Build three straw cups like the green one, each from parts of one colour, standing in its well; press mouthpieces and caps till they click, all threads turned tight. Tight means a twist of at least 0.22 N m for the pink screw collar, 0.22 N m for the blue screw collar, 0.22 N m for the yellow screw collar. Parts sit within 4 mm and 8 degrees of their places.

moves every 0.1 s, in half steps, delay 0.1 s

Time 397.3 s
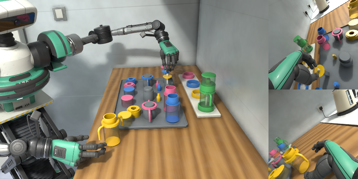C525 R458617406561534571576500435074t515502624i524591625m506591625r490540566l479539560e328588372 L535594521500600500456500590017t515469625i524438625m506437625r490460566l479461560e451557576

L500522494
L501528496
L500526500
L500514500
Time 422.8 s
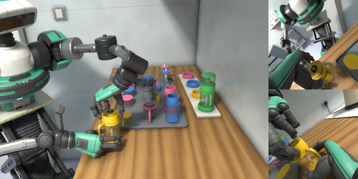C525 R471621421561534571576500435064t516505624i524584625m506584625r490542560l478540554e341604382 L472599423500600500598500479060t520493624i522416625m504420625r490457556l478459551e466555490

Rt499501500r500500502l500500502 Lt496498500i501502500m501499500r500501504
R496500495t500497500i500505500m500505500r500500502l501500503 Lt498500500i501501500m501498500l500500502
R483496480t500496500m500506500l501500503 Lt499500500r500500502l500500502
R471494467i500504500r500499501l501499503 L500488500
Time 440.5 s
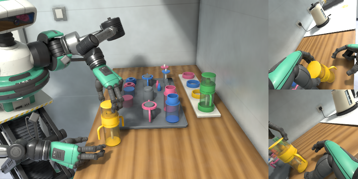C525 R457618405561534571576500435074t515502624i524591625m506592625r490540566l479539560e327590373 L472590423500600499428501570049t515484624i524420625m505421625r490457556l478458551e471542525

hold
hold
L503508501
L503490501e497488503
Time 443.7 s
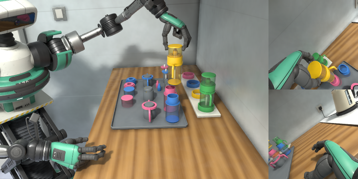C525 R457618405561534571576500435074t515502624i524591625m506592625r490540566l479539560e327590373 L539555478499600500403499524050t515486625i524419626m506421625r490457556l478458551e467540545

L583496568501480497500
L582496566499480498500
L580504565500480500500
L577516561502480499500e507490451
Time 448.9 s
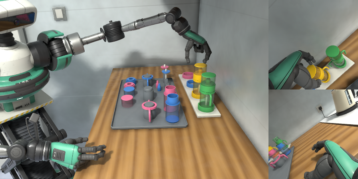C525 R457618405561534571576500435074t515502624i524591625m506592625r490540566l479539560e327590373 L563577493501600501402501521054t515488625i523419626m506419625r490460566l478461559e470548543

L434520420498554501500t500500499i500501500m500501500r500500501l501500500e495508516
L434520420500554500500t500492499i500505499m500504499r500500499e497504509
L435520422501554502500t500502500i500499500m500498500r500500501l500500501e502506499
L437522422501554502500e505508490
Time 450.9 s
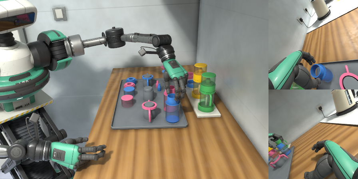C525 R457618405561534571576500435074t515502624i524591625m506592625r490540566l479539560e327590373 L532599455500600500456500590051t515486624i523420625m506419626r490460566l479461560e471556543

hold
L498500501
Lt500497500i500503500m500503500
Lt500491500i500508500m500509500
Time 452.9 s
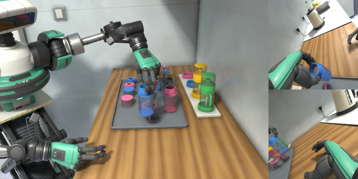C525 R457618405561534571576500435074t515502624i524591625m506592625r490540566l479539560e327590373 L502583439501600500456500590038t515479624i524426625m506426625r490459557l478459552e470548542

L407508452r500499499
L409512452499502503500
L414516454e503484463
L429526464
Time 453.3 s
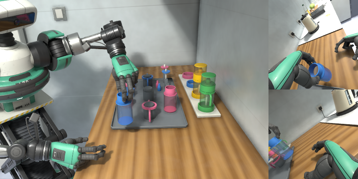C525 R457618405561534571576500435074t515502624i524591625m506592625r490540566l479539560e327590373 L482585429500600500457500590038t515479624i524426625m506426625r490458556l478458551e471547537

L450534474500500500500
L468544485
L482548491
L492548496
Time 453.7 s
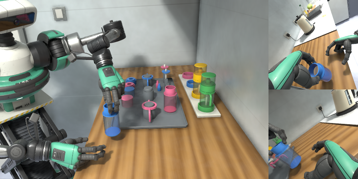C525 R457618405561534571576500435074t515502624i524591625m506592625r490540566l479539560e327590373 L472593424500600500456500590038t515479624i524426625m506426625r490458556l478458551e472546531

L496546499
L498534501
L500520500
L500508500
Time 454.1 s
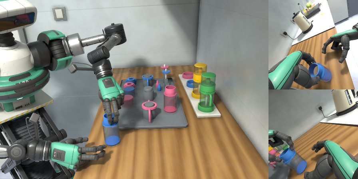C525 R457618405561534571576500435074t515502624i524591625m506592625r490540566l479539560e327590373 L472602424500600500457500590038t515479624i524426625m506426625r490458556l478458551e473549530

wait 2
Lt502486497i499507499m500506498r500499499
Lt501495500i500502500m500502500r500499500
Lt500501500i500499500m500499500r500501500
Lt500501500i500499500m500499500r500501500
Lt500501500i500498500m500498500
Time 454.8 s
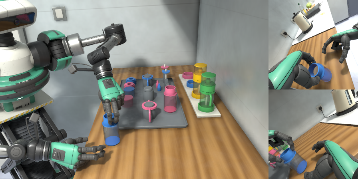C525 R457618405561534571576500435074t515502624i524591625m506592625r490540566l479539560e327590373 L472602423500600500457500590041t515481625i524425625m506425625r490458556l478458551e473550530

Lt500502500i500498500m500498500
Lt500505500i500496500m500496500r500500502l500501501
Lr500501504l500500503
Li500498500l500501503
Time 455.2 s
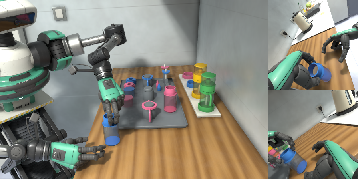C525 R457618405561534571576500435074t515502624i524591625m506592625r490540566l479539560e327590373 L472603424500600500457500590047t515484625i524422625m506422625r490459557l478459552e473550530

Lr500501506l501502505
L501494502t500502500i500498500m501498500l501502504
L501468504t500507500i500492500m501493500r500500504l500500503e497484503
L502444514500498500500t500510500i500490500m500490500l500500502e496478514
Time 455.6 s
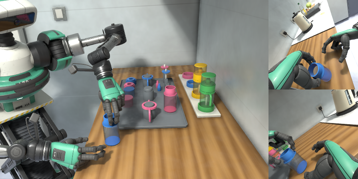C525 R457618405561534571576500435074t515502624i524591625m506592625r490540566l479539560e327590373 L472602424500600500457500590052t515487625i524420625m506419625r490460564l479461557e473550530

L513452546500490500500m500492500r500500502l500500502e491490543
L525476578500480500500e487504569
L531496595500476500500
L533506601500476500500
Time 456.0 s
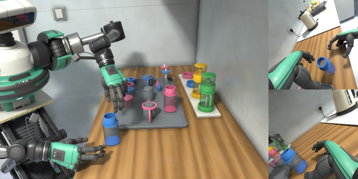C525 R457618405561534571576500435074t515502624i524591625m506592625r490540566l479539560e327590373 L475593435500600499448501585070t515496625i524411625m506410625r490460566l479461559e471548539

L533510601502476499500
L530510600502476499500
L530512600502476499500
L533512601503476501500
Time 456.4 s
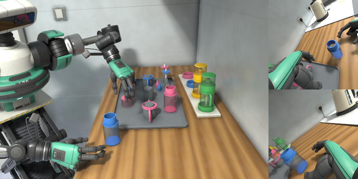C525 R457618405561534571576500435074t515502624i524591625m506592625r490540566l479539560e327590373 L482596457500600499433501575071t515496625i524411625m506410625r490460566l479461559e465554559

L533510601503476501500
L532510599502476499500
L530510600500476500500e437540560
L530510600500476500500e435544553
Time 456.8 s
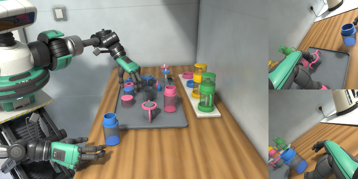C525 R457618405561534571576500435074t515502624i524591625m506592625r490540566l479539560e327590373 L489598478500600500421500561071t515496625i524411625m506410625r490460566l479461559e453562574

L530510600502476499500e435544546
L532508599502476499500
L532510599502476499500
L530512600503476501500
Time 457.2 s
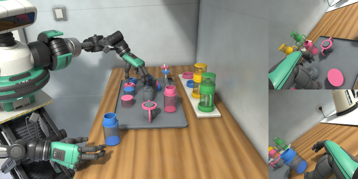C525 R457618405561534571576500435074t515502624i524591625m506592625r490540566l479539560e327590373 L495600500500600499411501546071t515496625i524411625m506410625r490460566l479461559e439571585

L532510599501476502500e444526522
L532510599500476500500e447526517
L530510600502476499500e454518513
L530508600502476499500e458514512
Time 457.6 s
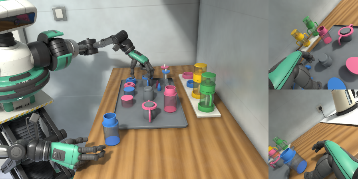C525 R457618405561534571576500435074t515502624i524591625m506592625r490540566l479539560e327590373 L502603521500600499405500530071t515496625i524411625m506410625r490460566l479461559e426577590

L530510600502476499500e465512507
L531510595500478500500e470510505
L527508584500480500500e475506506
L520506567502484499500e484504503
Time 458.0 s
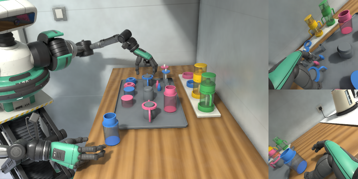C525 R457618405561534571576500435074t515502624i524591625m506592625r490540566l479539560e327590373 L509605542500600499401500513071t515496625i524411625m506410625r490460566l479461559e418580592

L510502537502490499500
L504500511
hold
hold
hold
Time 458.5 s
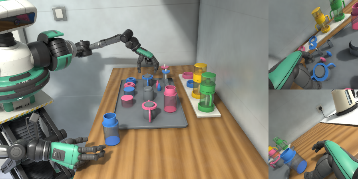C525 R457618405561534571576500435074t515502624i524591625m506592625r490540566l479539560e327590373 L511606549500600500400500507071t515496625i524411625m506410625r490460566l479461559e416580592

hold
L496512495
L495526491
L498532494
L499530498
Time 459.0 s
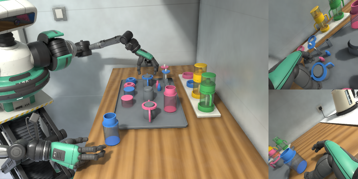C525 R457618405561534571576500435074t515502624i524591625m506592625r490540566l479539560e327590373 L510608548500600500400500507071t515496625i524411625m506410625r490460566l479461559e415580593

L500518500
hold
hold
Lt500498500i500503500m500503500
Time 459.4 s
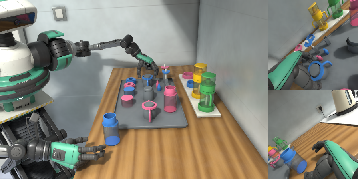C525 R457618405561534571576500435074t515502624i524591625m506592625r490540566l479539560e327590373 L510613548500600500400500507071t515496625i524411625m506410625r490460566l479461559e414580593

Lt500492500i500509500m500508500
Lt500488500i500512500m500512500
Lt500499500i500501500m500501500
Lt501494500i499502500m500501500r500500499l500500499
Lt501486499i499505500m500504499r500500497l501500497
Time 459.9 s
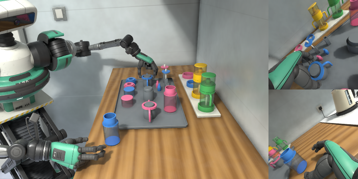C525 R457618405561534571576500435074t515502624i524591625m506592625r490540566l479539560e327590373 L510613548500600500400500507059t514491625i524418625m506418626r490460566l479461559e414580593

L500494500t501481498i499509499m500508498
L500466500t501484498r500500497l501499497e510504497
L497434499t501481498i499513499m500511498r500500497l500500498
L495414485500502500500i499512499l500500498
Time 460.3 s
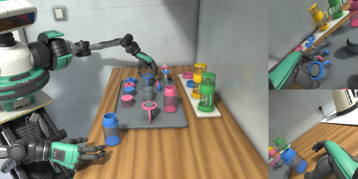C525 R457618405561534571576500435074t515502624i524591625m506592625r490540566l479539560e327590373 L510610548500600500400500507056t515489624i524417625m506418625r490460563l479460556e415580592

L489414466500506500500r500500497l500500498
L479440435500510500500m500509498l500499498e537490492
L471470411500514500500r500499497l500499498
L469484397500518500500
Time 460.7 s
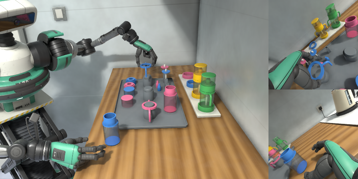C525 R457618405561534571576500435074t515502624i524591625m506592625r490540566l479539560e327590373 L508593540500600500401500511056t515489625i524418625m506419625r491460559l479460554e422578592

L468488395500518500500m500509499l500499498
L469490397498518501500r499499498e552480479
L469492397499518503500e556480478
L469490397498518501500e558472473
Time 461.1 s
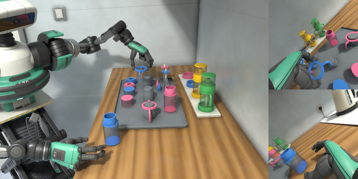C525 R457618405561534571576500435074t515502624i524591625m506592625r490540566l479539560e327590373 L501591518500600500403500524056t515489625i524418625m506418625r490459557l478459551e431574589

L466492395500518500500r500498499e563468467
L466490395500518500500e565466460
L468490395498518501500
L469488397498518501500
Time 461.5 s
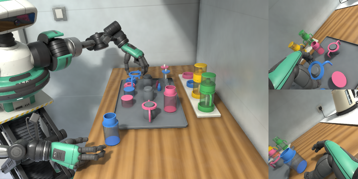C525 R457618405561534571576500435074t515502624i524591625m506592625r490540566l479539560e327590373 L494589496500600501407500537056t515489625i524418625m506418625r490457556l478458551e445567581

L467490397498516501500
L467490397498516501500
L468490395500518500500e553458424
L466490395500518500500e547456424
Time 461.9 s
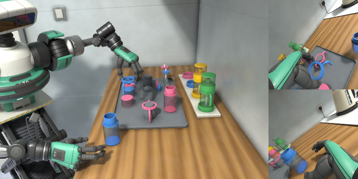C525 R457618405561534571576500435074t515502624i524591625m506592625r490540566l479539560e327590373 L487587473500600500412500548056t515489625i524418625m506418625r490457556l478458551e458558568

L467488397498518501500
L467490397498518501500
L469488397498518501500
L467490397497516499500
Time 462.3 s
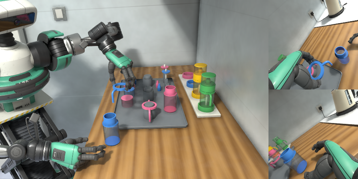C525 R457618405561534571576500435074t515502624i524591625m506592625r490540566l479539560e327590373 L480584451500600501420499559056t515489625i524418625m506418625r490457556l478458551e468550550

L468492401497516499500e513470412
L472502412500516500500
L477514430500514500500
L486534458
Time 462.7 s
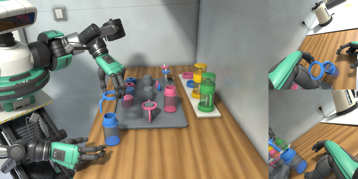C525 R457618405561534571576500435074t515502624i524591625m506592625r490540566l479539560e327590373 L474583430500600501427499569056t515489625i524418625m506418625r490457556l478458551e472544530

L496544482497502499500
L499550496
L500546500
L501530502
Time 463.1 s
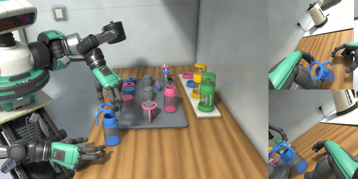C525 R457618405561534571576500435074t515502624i524591625m506592625r490540566l479539560e327590373 L472592423500600500430500571056t515489625i524418625m506418625r490457556l478458551e473547525

hold
hold
L498498501
hold
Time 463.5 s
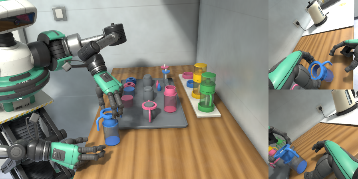C525 R457618405561534571576500435074t515502624i524591625m506592625r490540566l479539560e327590373 L472596424500600500430500571056t515489625i524418625m506418625r490457556l478458551e473549525

L500502500
L502506499
L500508500
L500508500
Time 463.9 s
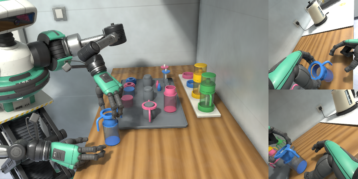C525 R457618405561534571576500435074t515502624i524591625m506592625r490540566l479539560e327590373 L472597424500600500430500571056t515489625i524418625m506418625r490457556l478458551e473549525

L500510500
L500508500
L498504501
hold
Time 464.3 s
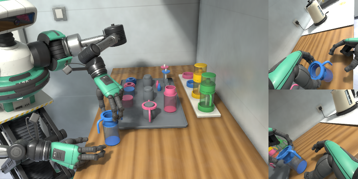C525 R457618405561534571576500435074t515502624i524591625m506592625r490540566l479539560e327590373 L472599423500600500430500571056t515489625i524418625m506418625r490457556l478458551e473550525

L500500500
hold
L500502500
L498514501e499498498
L498526501
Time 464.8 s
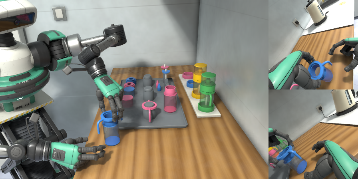C525 R457618405561534571576500435074t515502624i524591625m506592625r490540566l479539560e327590373 L472599423500600500430500571056t515489625i524418625m506418625r490457556l478458551e473550525

L500526500
L500520500t500485499i499508500m500506499
Lt500495500i500503500m500502500
L500502500t500501500i500499500m500499500
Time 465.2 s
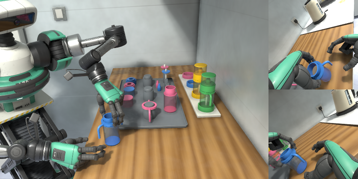C525 R457618405561534571576500435074t515502624i524591625m506592625r490540566l479539560e327590373 L472604423500600500430500571056t515489625i524418625m506418625r490457556l478458551e473551525

Lt500501500m500499500
Lt500501500i500498500m500498500
Lt500502500i500498500m500498500
Lt501504500i500495500m500495500r500501501l500501501
Lr500501502l501502503
Lt500502500r500502506l500502505
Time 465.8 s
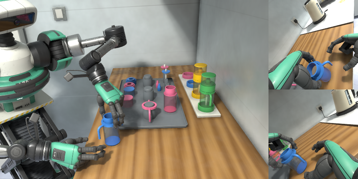C525 R457618405561534571576500435074t515502624i524591625m506592625r490540566l479539560e327590373 L472605423500600500430500571064t515493625i524414625m506415626r490457556l478459551e473551525

Lr500501504l500501503
L500494500r500501506l500500502
L500466500r500501505l501500502
L502440506t500498500i500503500m500503500l501500504
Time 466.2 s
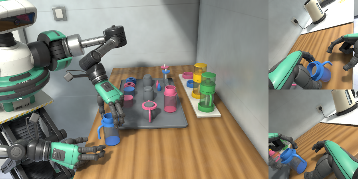C525 R457618405561534571576500435074t515502624i524591625m506592625r490540566l479539560e327590373 L472605423500600500430500571069t515495625i524411625m506412626r490459562l478461555e473551525

L517444534500502500500t500493500i500508500m500508500r500500502
L536466566500506500500t500489500i500512500m500512500l500500502e492496578
L547484588500508500500t500490500i500512500m500512500
L552494595500508500500t500490500i500512500m500513500
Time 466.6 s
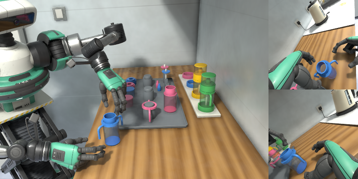C525 R457618404561534571576500435074t515502624i524591625m506592625r490540566l479539560e327590373 L476594430500600500431500573055t515489625i524419625m506419626r490460566l479461559e472549533

L552500595500506500500t500490500i500512500m500513500
L551500593500506500500t500490500m500506500
L549500593502508499500t500489500i499506500m500505500
L551498593502508499500t500498499m500503499
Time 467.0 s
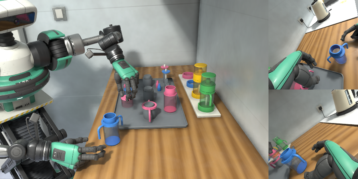C525 R457618405561534571576500435074t515502624i524591625m506592625r490540566l479539560e327590373 L487594450500600499435501576028t515477625i524434626m506434626r490460566l479461559e467555554

L551498593500508500500t501493498i499506499m500507498r500500498l500500499
L551500593501508502500t500499500i500501500m500501500r499500500l501500500
L551500593502506499500t501492499i500503499m500502499r500500499l500500499
L551498593502506499500t500501501i501498500m500498501r500500501l500500501
